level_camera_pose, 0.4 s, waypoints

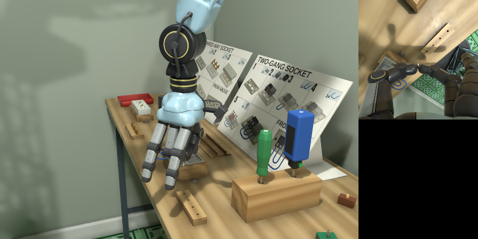R 10 368 708, 1 100 1, -52 1 -86, 2, tips 0 -14 158, 30 108 169, 0 10 160, -30 109 169. Camera 459, 0 35 94, 100 0 0
R502592427501600501448501414002t500500500i500500500m500500500r500500500

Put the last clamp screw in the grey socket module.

R503591447500600500449501414000t500503498m500496498
